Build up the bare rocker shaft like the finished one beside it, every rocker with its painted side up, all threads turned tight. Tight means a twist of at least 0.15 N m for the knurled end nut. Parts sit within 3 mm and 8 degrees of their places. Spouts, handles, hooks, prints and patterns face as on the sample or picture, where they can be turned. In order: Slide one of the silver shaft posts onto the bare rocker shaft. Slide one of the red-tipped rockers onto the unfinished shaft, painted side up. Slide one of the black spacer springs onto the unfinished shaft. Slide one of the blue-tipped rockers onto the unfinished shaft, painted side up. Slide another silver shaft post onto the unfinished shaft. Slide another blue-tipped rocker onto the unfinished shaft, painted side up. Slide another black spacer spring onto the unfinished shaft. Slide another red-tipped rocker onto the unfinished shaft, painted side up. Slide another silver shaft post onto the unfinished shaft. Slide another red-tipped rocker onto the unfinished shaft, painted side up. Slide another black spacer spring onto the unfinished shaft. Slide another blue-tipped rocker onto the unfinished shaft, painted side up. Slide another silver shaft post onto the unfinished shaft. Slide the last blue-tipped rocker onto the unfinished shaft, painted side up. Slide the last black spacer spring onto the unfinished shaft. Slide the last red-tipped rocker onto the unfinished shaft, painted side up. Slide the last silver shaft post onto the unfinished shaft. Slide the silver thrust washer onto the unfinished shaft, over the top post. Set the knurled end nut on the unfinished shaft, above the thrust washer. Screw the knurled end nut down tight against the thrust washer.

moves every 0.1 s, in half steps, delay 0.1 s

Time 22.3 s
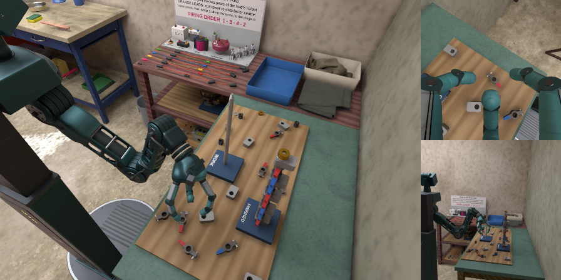C547 R489656326506580440406526524049t500465647i537521652m519489599e439672376

R560562459496466504500
R559562457494464505500
R559564457494464505500
R561564456494466505500
R558566455493466504500
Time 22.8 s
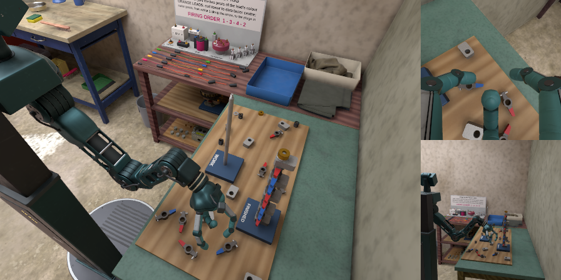C547 R506673314519578440402519493050t500465647i537521652m519489599e433675370

R556564456493464504500
R553564455493464504500
R548562458492466502500
R542558463494468501500
R531542473496474500500
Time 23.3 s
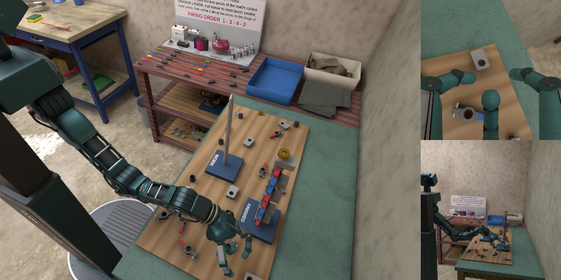C547 R520691303534576444408514463049t500465647i537521652m519489599e432672362

R520526481497484499500
R510510493497492499500
hold
R500500500
hold
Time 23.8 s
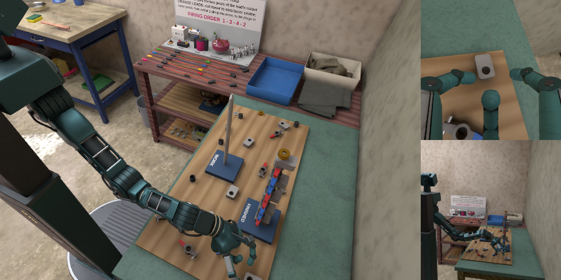C547 R524695300540574446413513453049t500465647i537521652m519489599e433669359

Rt500501499
R507504496
R515510495
R524522490502498499500
R529532487
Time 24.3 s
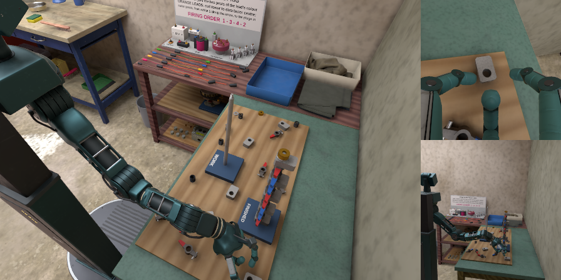C547 R526697299540574446413513453049t500466646i537521652m519489599e434668358

R521534489
R511532495
R501526497
R499518498
R499510498
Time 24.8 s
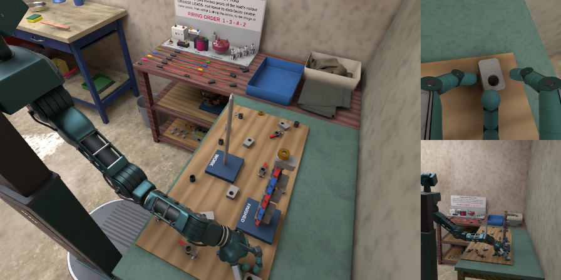C547 R530705296540575447413513453049t500466646i537521652m519489599e437662356

R500504500
hold
hold
Rt500495501i492495500
Rt500509499i494496503
Ri494496503
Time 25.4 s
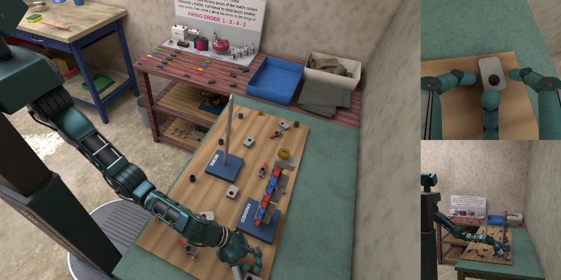C547 R530706296540575447413513452048t500464646i534520653m519489599e437662356

Rt500511498i493496502
Rt500510495i491495500
Rt500506496i490494499
Rt500502498i490494499
Rt500501498
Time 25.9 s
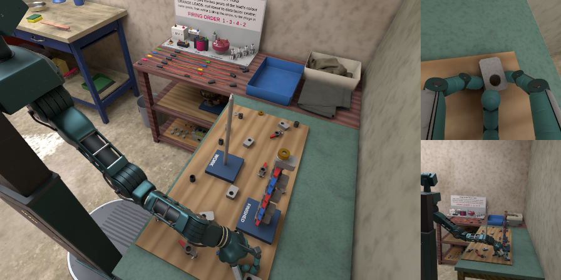C547 R530706296540575447413513452034t500477642i527516656m519489599e437662356

Rt500500497i489494498
hold
Rt500503497
Rt500505497
R500498500t500508498
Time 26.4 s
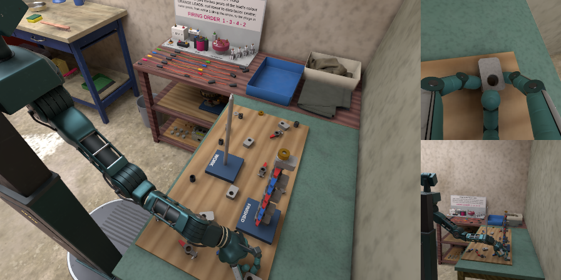C547 R530706296540575447413513452033t500474641i524514656m519489599e437662356

R500486500
R499470503
R490446512t500500503
R483426524500498500500t500500503
R475416539t500501503
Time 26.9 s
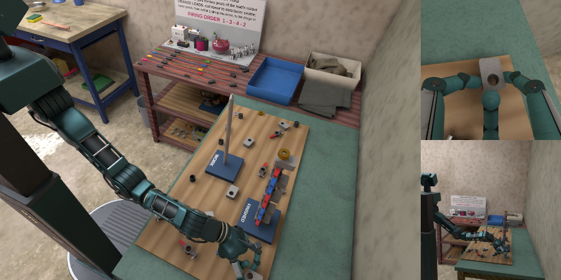C547 R529698298541575447413513452033t500474644i523514657m519489599e436664356

R473412552t500504499
R473416561t500507496
R474418565t500505497
R475420571
R478424576
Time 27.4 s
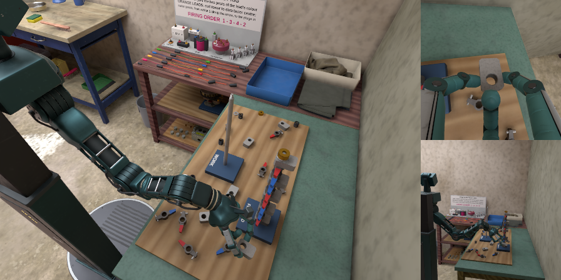C547 R522675313541575448414514452032t500474645i523513656m519489599e434670362

R480428580
R483430582
R487430585498502501500
R490430586
R492430585
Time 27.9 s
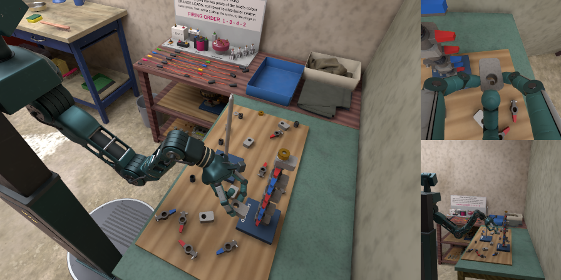C547 R517656335541574447413513452032t500474645i523513656m519489599e440668371

R493432584
R497432582
R498430584
R499430586
R500430585
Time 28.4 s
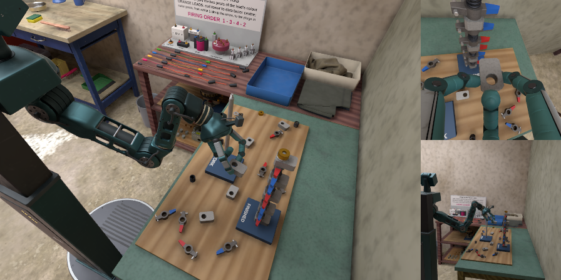C547 R516638357540574447413513452032t500474645i523513656m519489599e450659383

R501430582
R501430582
R503430581
R504428583
R504432579
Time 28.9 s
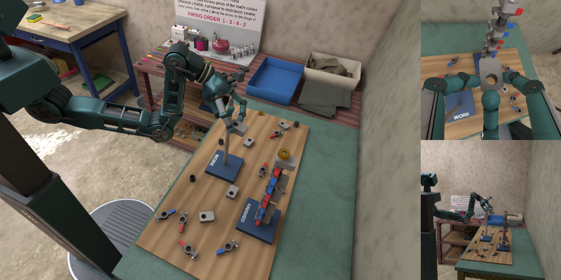C547 R517619380540574447413513452032t500474645i523513656m519489599e459643399

R505438572
R503454550
R502470530
R503486514
hold
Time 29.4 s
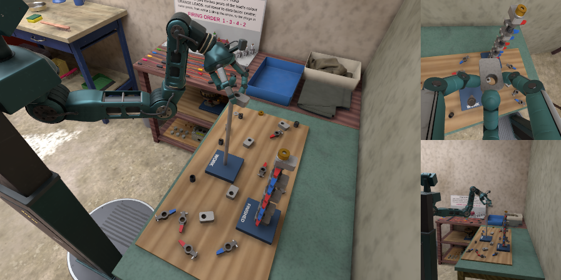C547 R518606394540574447413513452032t500474645i523513656m519489599e461629412

R500500500
hold
R498500501
R496500513
R492502529501500497500
R487504540500500496500
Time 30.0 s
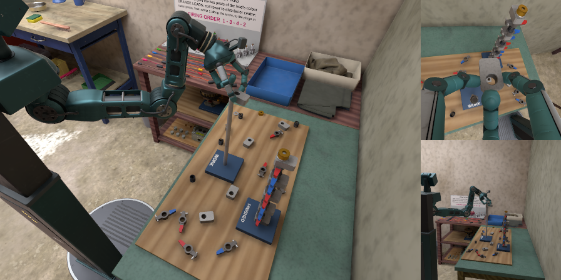C547 R518606396540574447413513452032t500474645i523513656m519489599e460629414

R486506543502500495500
R489512532502500495500
R494522519500500496500
R498528505
R501532502
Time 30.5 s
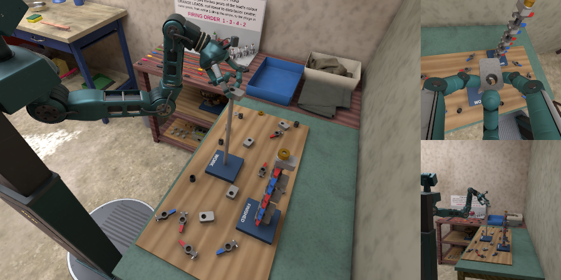C547 R516610404544573447414517452032t500474645i523513656m519489599e458634421

R500542500
R498556501500498500500
R497576499500496500500
R499594498500496500500
R499606498500496500500t500502499
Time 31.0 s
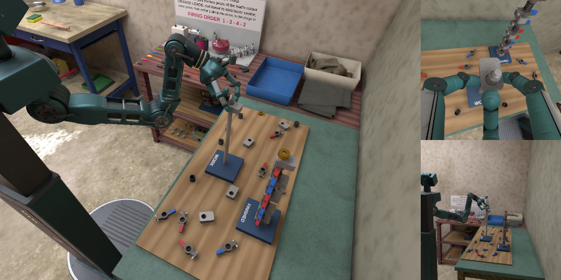C547 R516626404545573448415517451032t500474645i523513656m519489599e454647420

R499608498500496500500t500503497
R499608498500494500500
R499608498500494500500
R497608499500494500500t500505496
R498606501500496500500t500506496
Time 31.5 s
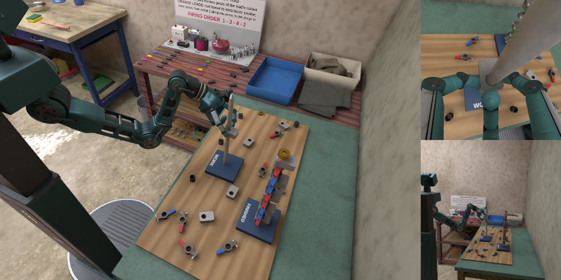C547 R516655404547573450417517447033t500473644i522513656m519489599e441670414

R498608501500496500500
R499608498500494500500
R499610498500494500500
R497606499500496500500
R497590499500496500500t500502502
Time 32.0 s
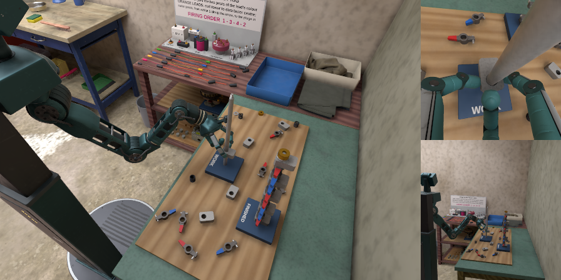C547 R516685404549573452420517443032t500474643i523513656m519489599e425686409

R499574498t500505502
R499552498502498499500t500507501
R500530500t500510498
R500512500t500510495
R499504498t500507496
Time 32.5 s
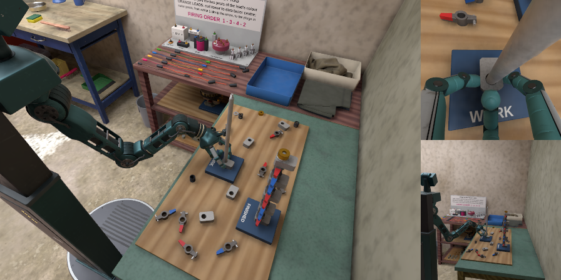C547 R516700404551573454421518441032t500475646i523513657m519489599e416691406

hold
hold
Rt500490502i508504500
Rt500484502i507504498
Rt500486501
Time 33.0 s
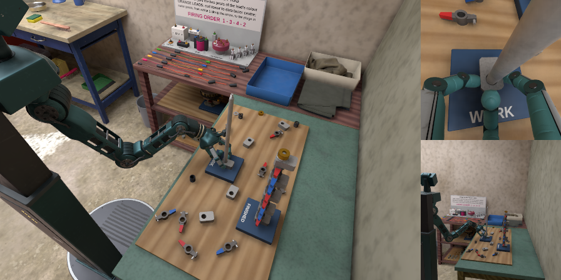C547 R515700404550573454421518442036t500471646i525515656m519489599e416692406

Rt500492500i507504498
Rt500501500i505503498
Rt500504500
Rt500505500
hold
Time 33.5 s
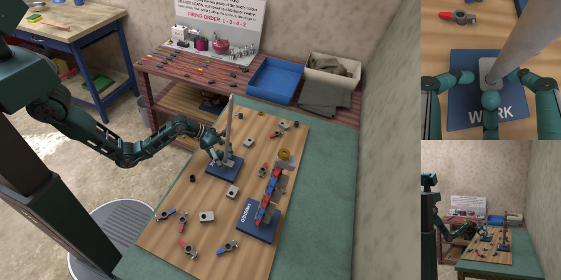C547 R515700404550573454421518442048t500463647i533519653m519489599e416692406

Rt500502499i500500499
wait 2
R487498505500498500500t500500501
R471492510498496501500
R451478509t500499501
R436466501
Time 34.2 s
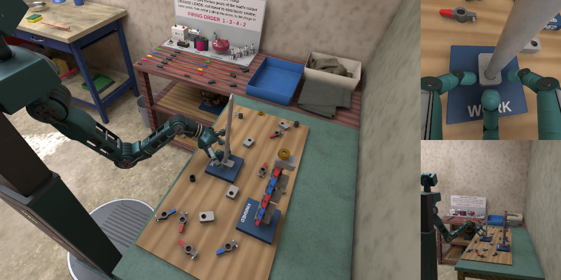C547 R513700405551573454422517440046t500466647i533519652m519489599e414693406

R437468469499512503500
R446476433499526503500
R457484410499532503500
R465494399497534504500
R472498396497536504500
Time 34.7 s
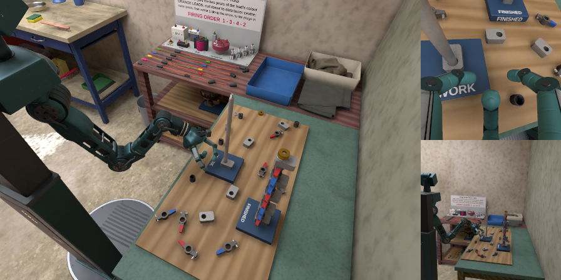C547 R497692394543573447414516452047t500465647i533519652m519489599e408695404

R474500396499536503500
R476502395499536503500
R478502395498536501500
R480504394496534502500
R481506395497534504500
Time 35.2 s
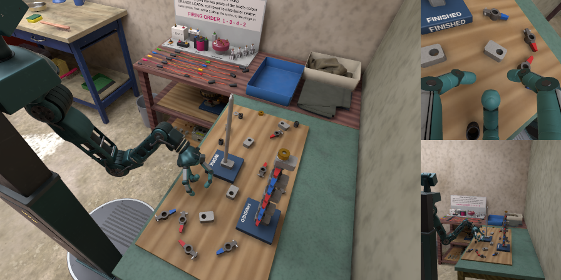C547 R489693365522574436402513483047t500465647i533519652m519489599e409695397

R482506395499534503500
R483504396499532503500
R484504398499530503500
R487504408499528503500
R492504430498520501500
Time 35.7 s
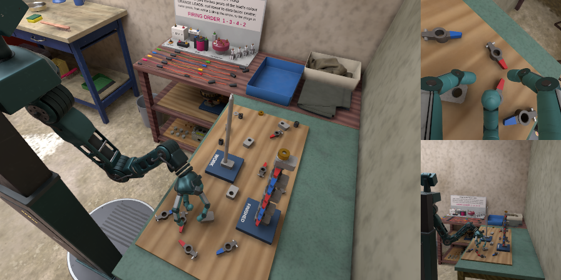C547 R483694336499573432401511513047t500465647i533519652m519489599e414693389

R496502457500512500500
R497500481500506500500
hold
hold
hold
R504504494t500501498
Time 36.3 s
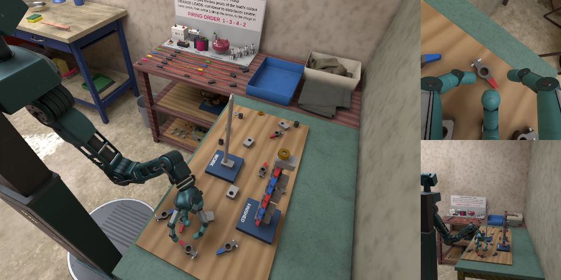C547 R482695326491573433403510524047t500465647i533519652m519489599e417691384

R508510485
R512524476
R514536475t500501499
R510536479500502500500
R504532489
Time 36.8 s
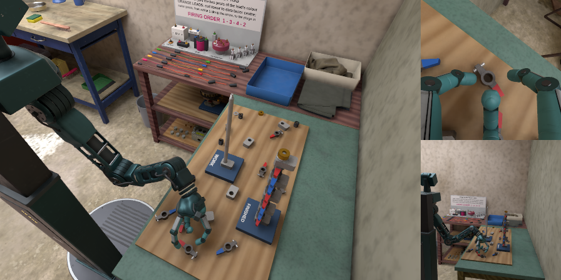C547 R484700321491573433403510524046t500466645i533519652m519489599e417690383

R500526496
R497520499
R498510501
hold
hold
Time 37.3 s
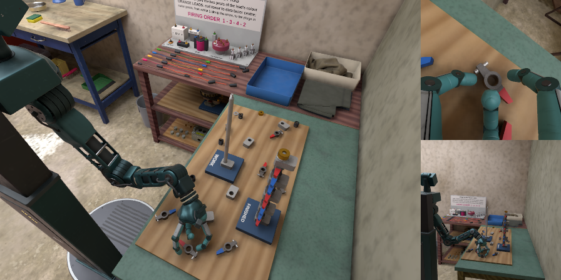C547 R484706320490573433404510525046t500467644i533519652m519489599e415691383

hold
Rt500511499i496498502
hold
hold
Ri496498501
Ri496498501
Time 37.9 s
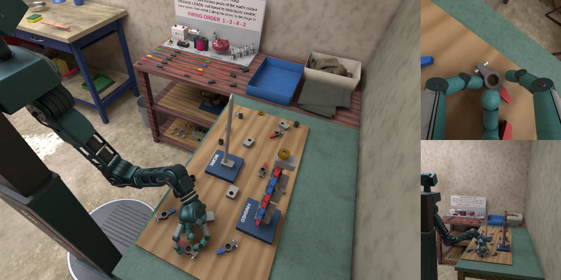C547 R484706320490573433404510525036t500477643i530517654m519489599e415691383

Ri496498501
Rt500499500i495497500
Rt500499501i494497500
Ri494497500
Ri494497499
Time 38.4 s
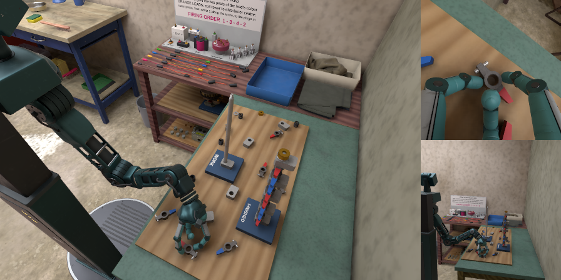C547 R484706320490573433404510525031t500477644i524514655m519489599e415691383

Ri493496499
Ri493496498
R500498500t500501499i493496498
R501486502t500501498i492496497
R503468505500498500500
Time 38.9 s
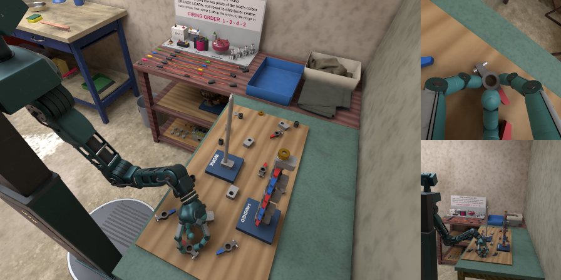C547 R484705320490573433404510525028t500475645i519511655m519489599e415691383

R507442519500496500500
R512422537500496500500t500504498
R519412551500496500500t500506497i495497498
R522408556500494500500
R521408559500492500500
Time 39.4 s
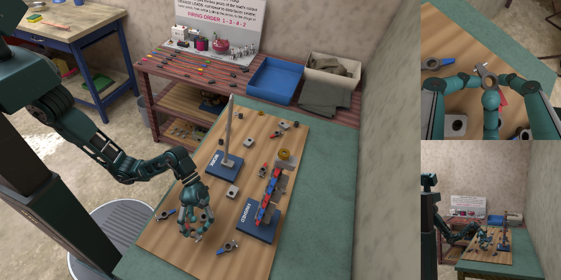C547 R488687328493573432403510521028t500475644i518510654m519489599e422688384

R522408561500492500500
R523408562500492500500
R524408562500492500500
R524410562500492500500
R524412562500490500500
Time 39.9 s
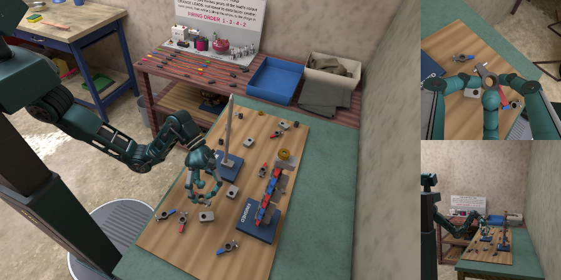C547 R494662345499573432401510513028t500476643i518510655m519489599e437677389

R524410562500488500500
R524410562500486500500
R524410562500486500500
R524410562500484500500
R525412563500484500500
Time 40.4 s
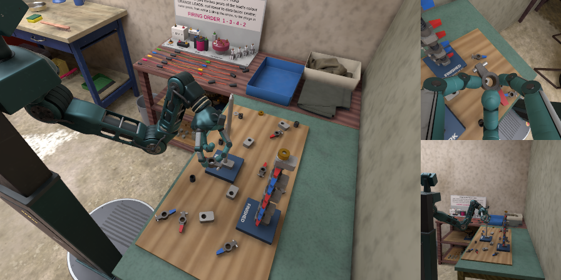C547 R502638362507573432401510501028t500476643i518510655m519489599e451660399

R526414565500482500500
R525416568500480500500
R523418571500478500500
R521422577500478500500
R519428582500476500500
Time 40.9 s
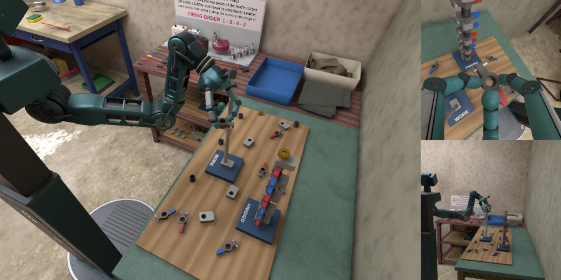C547 R509616380519573434402510483028t500476643i518510655m519489599e459639410

R515440591500472500500
R510456596502470499500
R501478598502468499500
R492500591500468500500
R490512568499474498500
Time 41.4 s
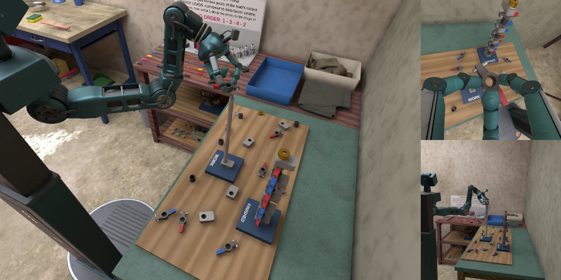C547 R512604405535573442410510457028t500476643i518510655m519489599e458626423

R493514539499484498500
R496510518
hold
R500500500503500501500
hold
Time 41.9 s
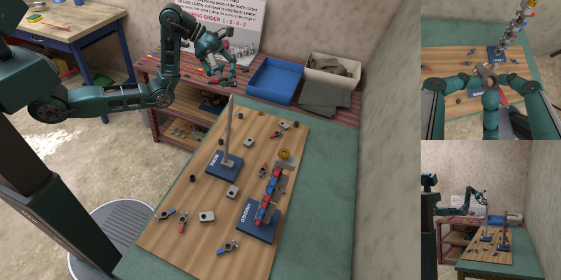C547 R511607413542573446415510448028t500476643i518510655m519489599e455630429

R499498498500500500500
hold
R501498497
R505500488
R511500474498502501500
R517502462499504503500
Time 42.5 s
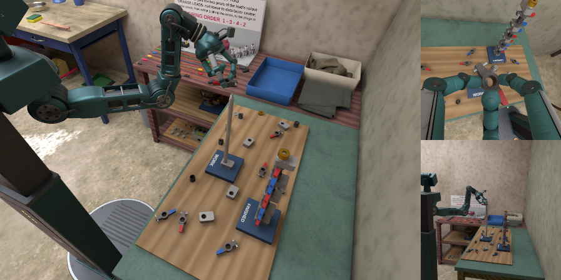C547 R512607412541573446415510448028t500476643i518510655m519489599e456630428

R520504461499504503500
R516512470499504503500
R509520482496502502500
R504526494
R500532500500498500500
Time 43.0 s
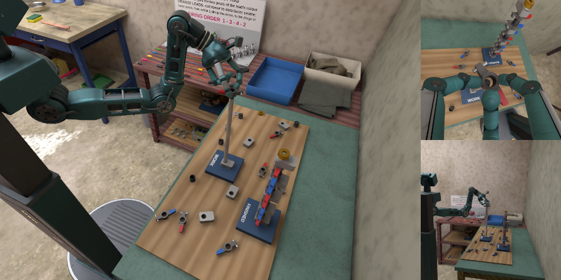C547 R516610404538573443413507451028t500476643i518510655m519489599e458631421

R497542499500494500500
R496554497500488500500
R498568496500476500500
R497580495500468500500t500503500
R496584493500464500500t500505499
